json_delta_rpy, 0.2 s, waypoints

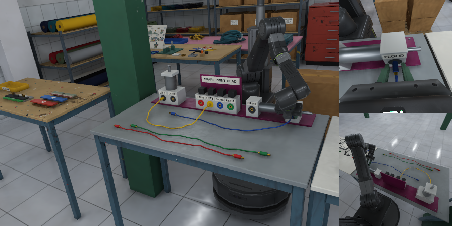R 388 328 59, -74 0 -68, 0 100 0, 32. Base. Camera 1736 579 684, -75 -53 -40, -54 83 -11

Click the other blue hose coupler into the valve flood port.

{"arm": {"position": {"x": 12.8, "y": -6.9, "z": 16.3}, "rotation": {"roll": -0.2, "pitch": -0.4, "yaw": 1.0}}}
